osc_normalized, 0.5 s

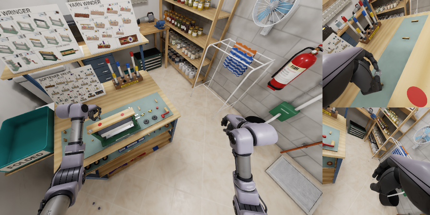R 490 -356 291, 5 -2 -100, 99 -14 5, 16, tips 15 31 124, 22 63 125, 5 62 125, -11 40 66, -27 38 59. L 619 451 188, -9 -6 -99, -100 3 9, 9, tips 15 -28 109, 22 -59 111, 5 -44 65, -12 -42 57, -28 -39 52. Base. Head 0 55. Camera 232 0 852, 57 0 -82, 0 -100 0

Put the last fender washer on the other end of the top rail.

[0.000, 0.000, 0.000, 0.000, 0.000, 0.000, 0.67, 0.000, 0.000, 0.000, 0.000, 0.000, 0.000, 0.000, 0.000, 0.000, 0.000, 0.000, 0.000, 0.000, 0.000, 0.000, 0.176, -0.634, 0.266, 0.062, -0.049, -0.203, 1.00, 0.000, 0.000, 0.000, 0.000, 0.000, 0.000, 0.000, 0.000, 0.000, 0.000, 0.000, 0.000, 0.000, 0.000, 0.000, 0.000, 0.000, 0.000, 0.000, 0.000]
